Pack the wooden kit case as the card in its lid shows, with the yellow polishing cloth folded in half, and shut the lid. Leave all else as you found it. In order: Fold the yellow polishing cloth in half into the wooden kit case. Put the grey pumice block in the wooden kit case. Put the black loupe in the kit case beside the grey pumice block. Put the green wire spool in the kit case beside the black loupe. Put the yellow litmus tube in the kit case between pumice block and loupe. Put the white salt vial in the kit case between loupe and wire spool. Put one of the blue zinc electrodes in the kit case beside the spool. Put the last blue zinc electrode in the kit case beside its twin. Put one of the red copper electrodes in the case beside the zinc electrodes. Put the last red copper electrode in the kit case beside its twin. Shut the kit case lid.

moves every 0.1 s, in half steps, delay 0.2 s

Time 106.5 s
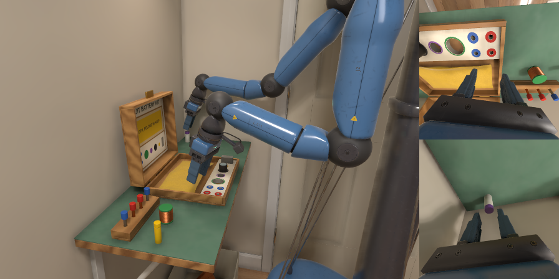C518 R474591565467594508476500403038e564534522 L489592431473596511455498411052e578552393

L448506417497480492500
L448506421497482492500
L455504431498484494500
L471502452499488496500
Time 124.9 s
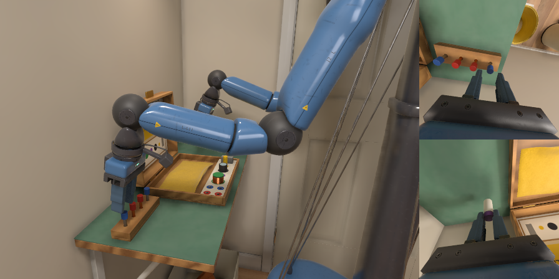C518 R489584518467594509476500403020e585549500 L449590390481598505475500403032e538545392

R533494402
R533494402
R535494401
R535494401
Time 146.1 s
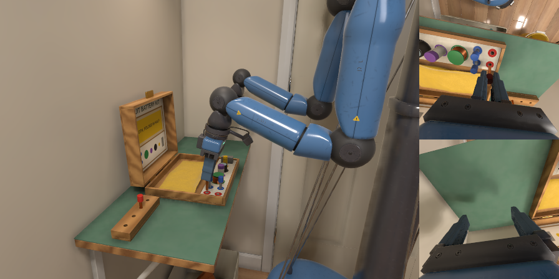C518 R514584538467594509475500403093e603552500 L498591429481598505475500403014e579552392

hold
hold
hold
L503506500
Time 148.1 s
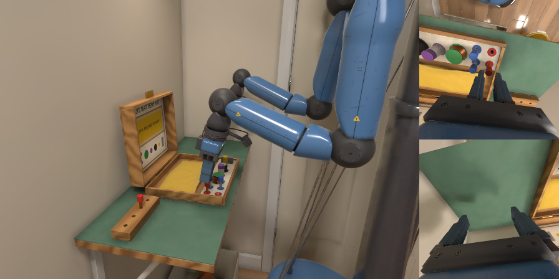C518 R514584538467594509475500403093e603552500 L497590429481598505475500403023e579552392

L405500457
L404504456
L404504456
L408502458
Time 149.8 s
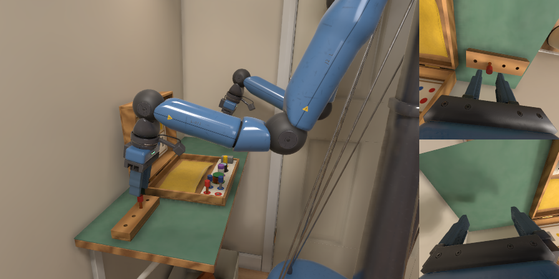C518 R514584538467594509475500403093e603552500 L454591409481598505475500403032e543547397

L500514500
L500504500
hold
L500498500500500500468
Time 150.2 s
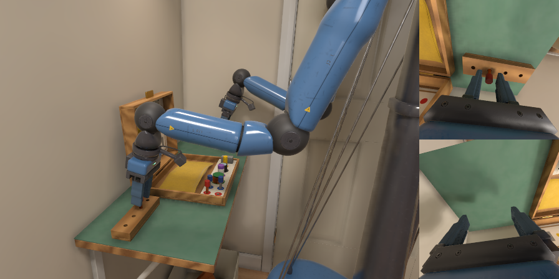C518 R514584538467594509475500403093e603552500 L454598409481598505475500403032e544547397

hold
L500500500
hold
hold
hold
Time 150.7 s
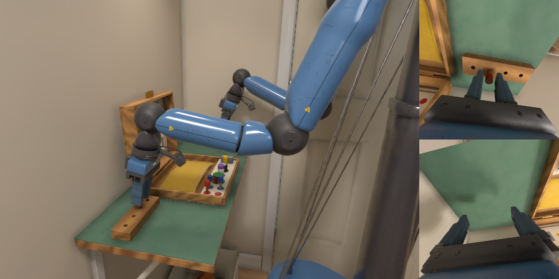C518 R514584538467594508475500403093e603552500 L454598409481598505475500403021e544547397

L502496499
L502476499
L504454502
L521438509
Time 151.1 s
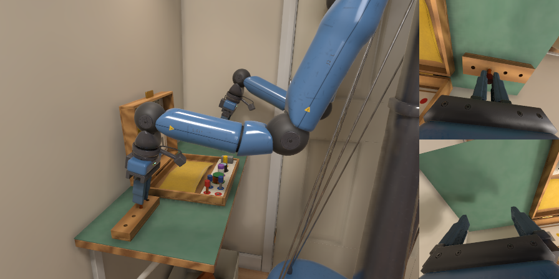C518 R514584538467594508475500403093e603552500 L454597409481598505475500403014e544547397

L544436517
L569456524
L587480528
L594494531
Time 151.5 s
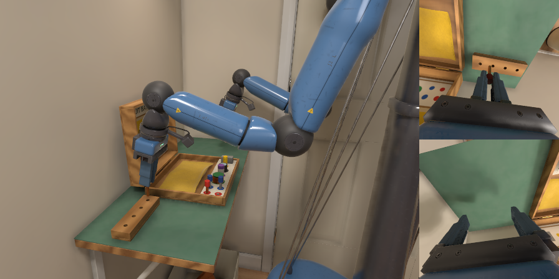C518 R514584538467594509475500403093e603552500 L461584412480598505475500403014e547548398

L592498532
L592498532
L592498532
L594500531
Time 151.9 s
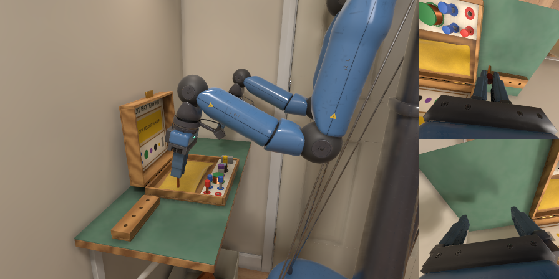C518 R514584538467594509475500403093e603552500 L481582419480598505476500403014e563552397

L591504531
L576524527
L556546519
L530546511
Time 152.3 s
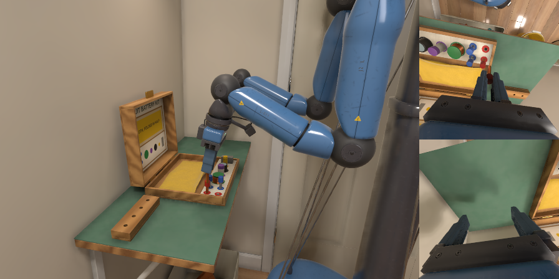C518 R514584538467594508475500403093e603552500 L501583425480598505476500403014e579552392

L510534503
L501516502
L500506500
hold
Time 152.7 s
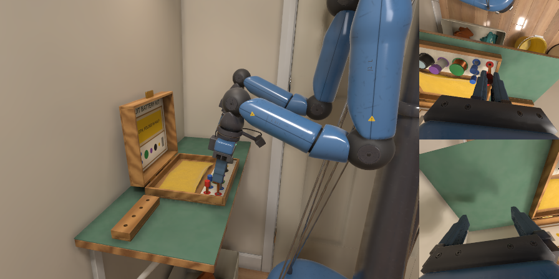C518 R514584538467594509475500403093e603552500 L507592427481598505476500403014e587552388

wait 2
L500498500
hold
L500498500
hold
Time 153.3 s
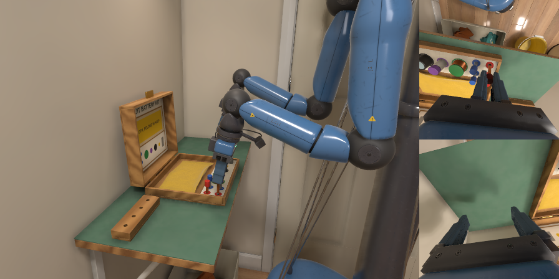C518 R514584538467594508475500403093e603552500 L507592427481598505475500403014e587552388

hold
L503504500
L503512500
L502520499
L500522500
L500516500
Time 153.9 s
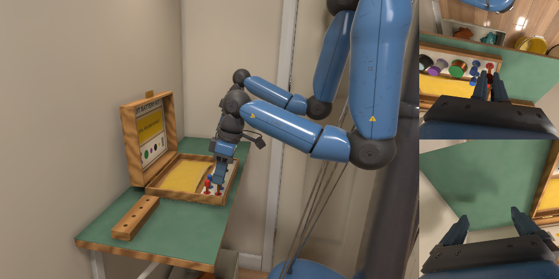C518 R514584538467594508475500403093e603552500 L507593427481598505475500403014e587551388

L500508500500500500510
L500502500500500500509
hold
L500500500
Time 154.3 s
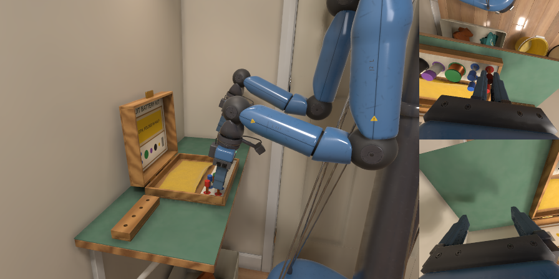C518 R514584538467594509475500403093e603552500 L507597427481598505475500403014e588551387

hold
hold
L500494500
L500472500
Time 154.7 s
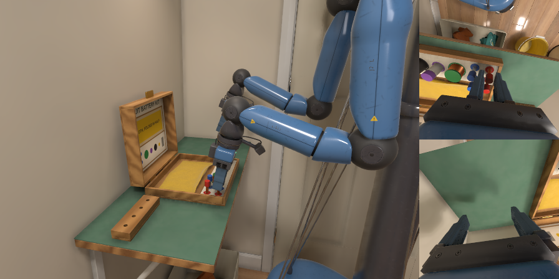C518 R514584538467594508475500403093e603552500 L507597427481598505475500403023e588551387

L497446502500500503500
L485420513501500509500
L472406525504500516540
L455410540505500521540
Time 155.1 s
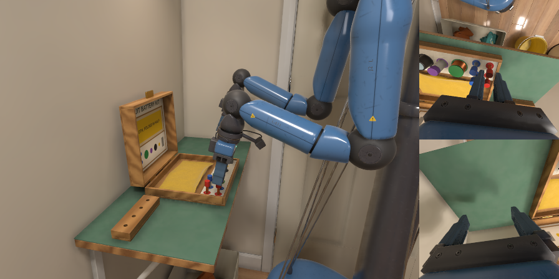C518 R514584538467594509475500403093e603552500 L506591428480598505475500403023e587552388

L440422550505500521540
L430430557505500521540
L428434561505500521540
L430434563505500521533
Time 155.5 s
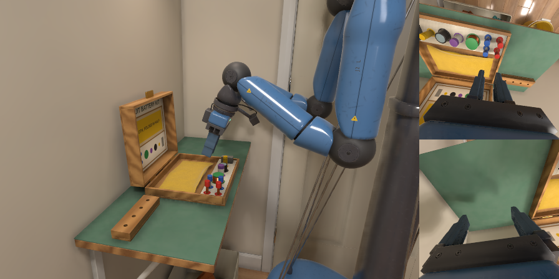C518 R514584538467594509475500403093e603552500 L497571436466594508475500403023e577552393

L428434561505500521500
L428434561505500521500
L430434560507500520500
L431434562507502520500
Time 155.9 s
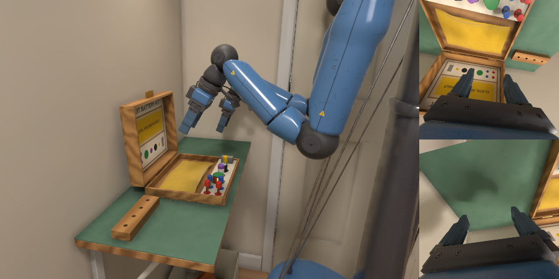C518 R514584538467594509475500403093e603552500 L481557449452587512476500403070e562551404

L430434560505500521500
L432434559505500521500
L437438556505500521500
L453454541504500516500
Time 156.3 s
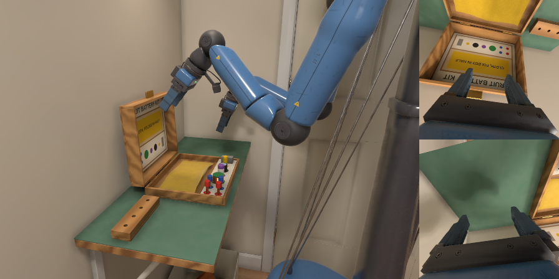C518 R514584538467594509475500403093e603552500 L465542463439578515476500403070e549546415

L472472525503500510500
L488486511
hold
hold
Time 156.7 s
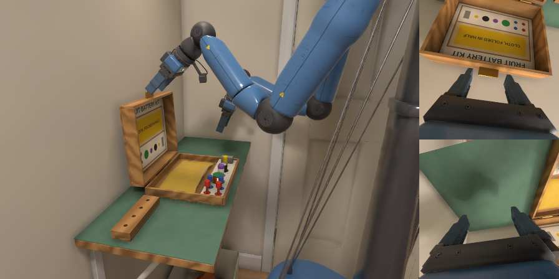C518 R514584538467594508475500403093e603552500 L455532473431570517476500403070e542541422

hold
hold
hold
L500502500
hold
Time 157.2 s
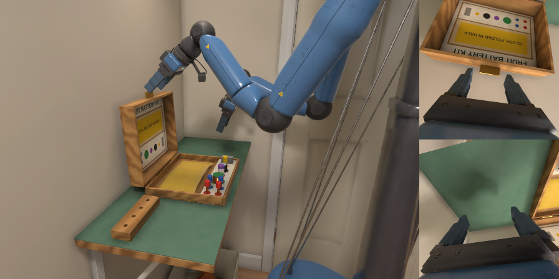C518 R514584538467594508475500403093e603552500 L454531473430570517476500403070e542541423

hold
hold
L490510503
L479522505
L479520505
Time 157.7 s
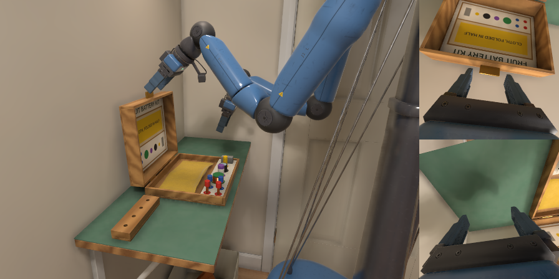C518 R514584538467594508475500403093e603552500 L454532473430570517476500403070e542541422

L485514503
L491506501
hold
hold
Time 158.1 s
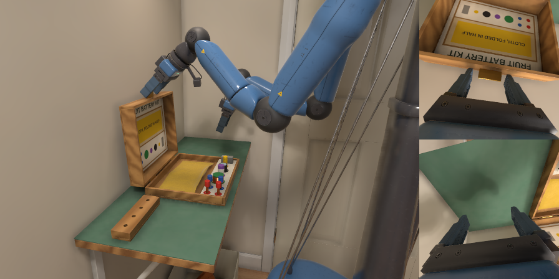C518 R514584538467594508475500403093e603552500 L450536474430570517476500403070e541541422

L502500499500500500460
L502500499500500500460
L500500500500500500460
hold
hold
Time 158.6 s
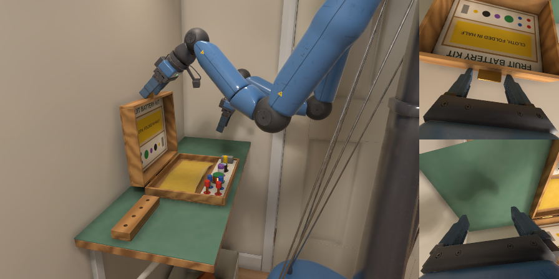C518 R514584538467594508475500403093e603552500 L450536474430570517476500403070e541541422

L502498499500500500460
L501498502500502500490
L501498502500502500490
L506498501500502500490
L522496496
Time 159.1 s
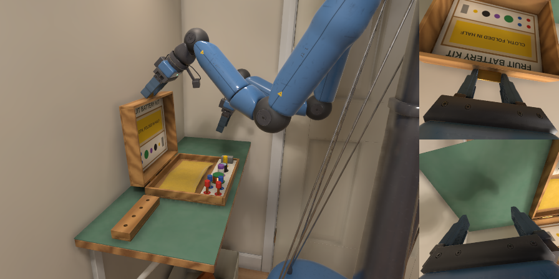C518 R514584538467594508475500403093e603552500 L450536474430570517476500403050e541541422

L543496491
L566498485
L585500481
L592508478
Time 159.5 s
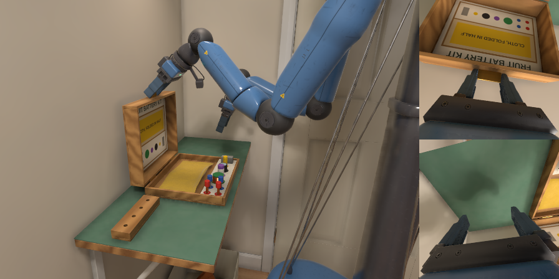C518 R514584538467594508475500403093e603552500 L454536473430569518476500403050e544543421

L597516477
L594524477
L592532478
L590540477
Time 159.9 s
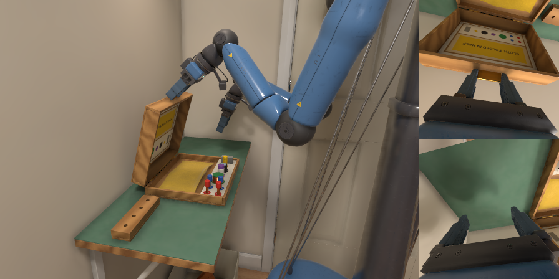C518 R514584538467594508475500403093e603552500 L473537468430569518476500403050e557548413

L586546480
L582556480499500496500
L578562481499500491500
L573570482496500484500
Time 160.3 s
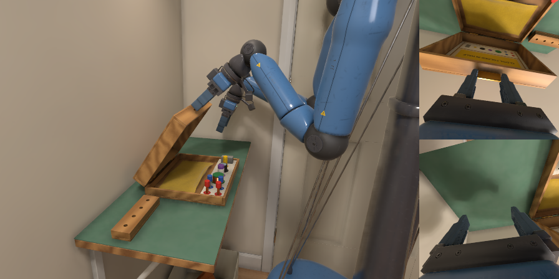C518 R514584538467594508475500403093e603552500 L493545463430569518476500403050e571552400

L569576483495500479500
L564584483495502476500
L557588486494500475500
L548586488495500476500
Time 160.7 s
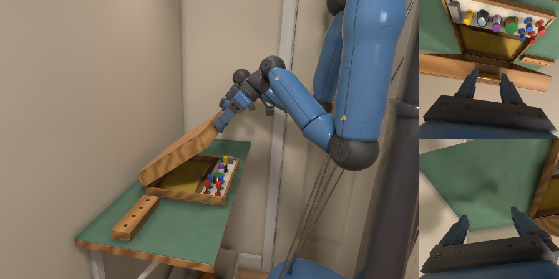C518 R514584538467594508475500403093e603552500 L509560459437576516476500403050e579552387

L539582489495500479500
L529574492496502481500
L521562495496502484500
L515548497496500488500
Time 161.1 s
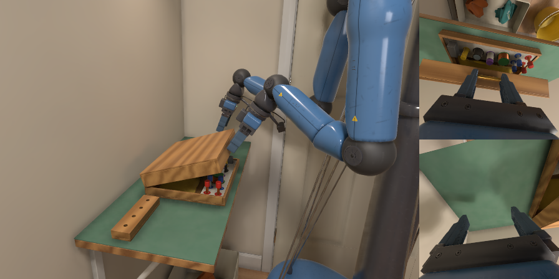C518 R514584538467594509475500403093e603552500 L520579456450585513476500403050e582551380

L510536497497500490500
L506524498499500491500
L504518499499500491500
L503514498
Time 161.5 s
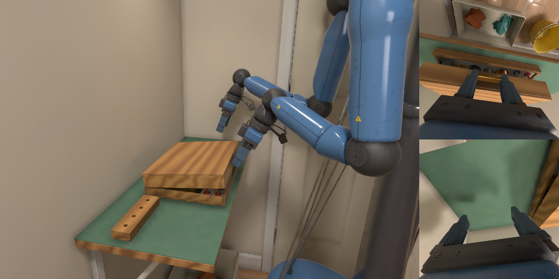C518 R514584538467594509475500403093e603552500 L523590455457590511476500403050e583551378

L502510499499500496500
L502510499
L502510499499500496500
L502510499
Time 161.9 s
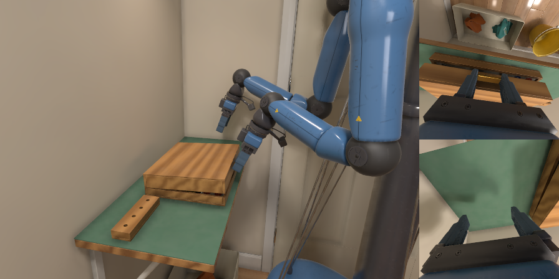C518 R514584538467594508475500403093e603552500 L524594455460591510476500403050e583551379

L502510499498500497500
hold
hold
hold
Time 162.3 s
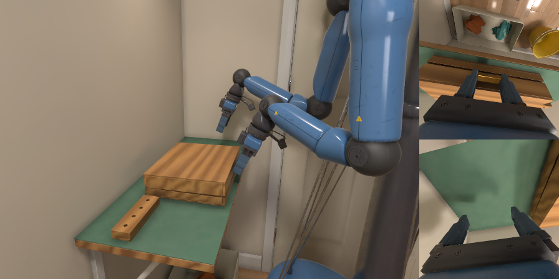C518 R514584538467594508475500403093e603552500 L524596455461592510476500403050e583551379

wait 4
L500498500499500498516
hold
hold
hold
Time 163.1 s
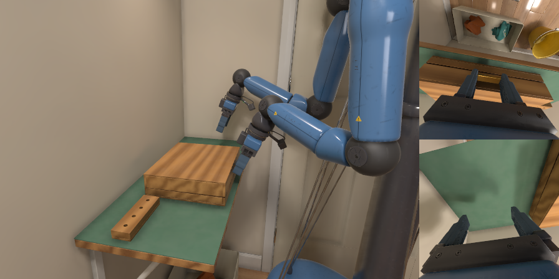C518 R514584538467594508475500403093e603552500 L524596455462592510476500403050e583551379

hold
hold
L502486499500500500528
L506458498
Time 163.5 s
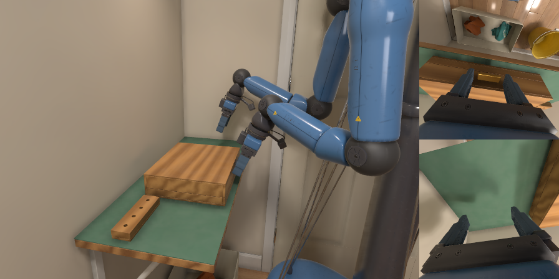C518 R514584538467594509475500403093e603552500 L524596455462592509476500403066e583551379

L512432496
L515412497
L514416495
L510440497
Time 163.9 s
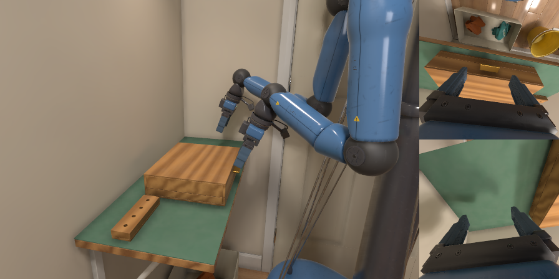C518 R514584538467594508475500403093e603552500 L526585455462592510476500403094e583551379

L504468499
L502488499
hold
L500500500
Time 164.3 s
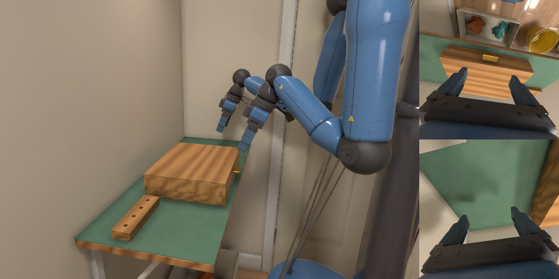C518 R514584538467594508475500403093e603552500 L528573454462592510476500403094e581552382

hold
hold
hold
hold
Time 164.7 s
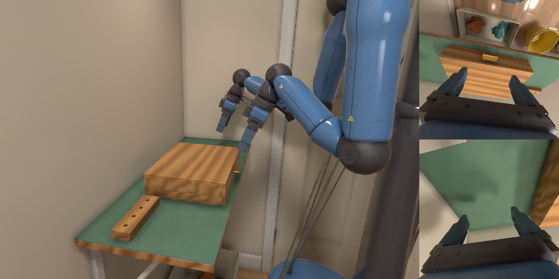C518 R514584538467594509475500403093e603552500 L528573454462592509476500403094e581552382

hold
hold
hold
hold
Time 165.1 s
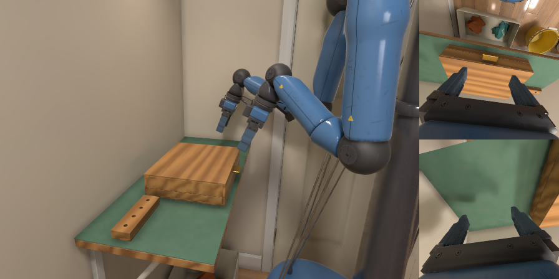C518 R514584538467594508475500403093e603552500 L528573454462592509476500403094e581552382

done
